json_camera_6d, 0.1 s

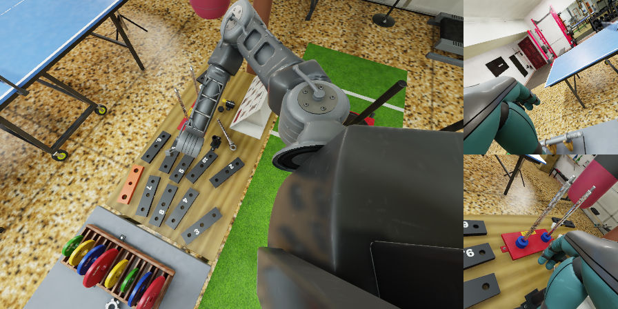R -161 -54 763, 2 37 93, -18 -91 36, 78, tips 15 0 124, 23 93 125, 6 94 125, -10 41 66. L -367 484 218, -39 31 87, 92 22 33, 96, tips 15 12 123, 21 -106 124, 4 -106 125, -13 -107 122. Base. Head -85 68. Camera 888, 0 -38 -93
{"right": {"position": [-0.161, -0.054, 0.763], "rotation": [-0.983, 0.175, -0.052, -0.182, -0.913, 0.364], "gripper": 0.078, "thumb": [0.015, 0.000, 0.124], "index": [0.023, 0.093, 0.125], "middle": [0.006, 0.094, 0.125], "ring": [-0.010, 0.041, 0.066]}, "left": {"position": [-0.367, 0.484, 0.218], "rotation": [0.090, -0.925, 0.370, 0.918, 0.221, 0.329], "gripper": 0.096, "thumb": [0.015, 0.012, 0.123], "index": [0.021, -0.106, 0.124], "middle": [0.004, -0.106, 0.125], "ring": [-0.013, -0.107, 0.122]}, "base": [0.000, 0.000, 0.000], "head": [-1.484, 1.186]}

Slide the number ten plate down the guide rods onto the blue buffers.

{"right": {"position": [-0.161, -0.031, 0.786], "rotation": [-0.935, 0.332, -0.126, -0.355, -0.866, 0.352], "gripper": 0.078, "thumb": [0.015, 0.001, 0.124], "index": [0.023, 0.093, 0.125], "middle": [0.006, 0.094, 0.125], "ring": [-0.010, 0.041, 0.066]}, "left": {"position": [-0.367, 0.484, 0.217], "rotation": [0.091, -0.925, 0.369, 0.918, 0.221, 0.329], "gripper": 0.096, "thumb": [0.015, 0.012, 0.123], "index": [0.021, -0.106, 0.124], "middle": [0.004, -0.106, 0.125], "ring": [-0.013, -0.107, 0.122]}, "base": [0.000, 0.000, 0.000], "head": [-1.483, 1.185]}
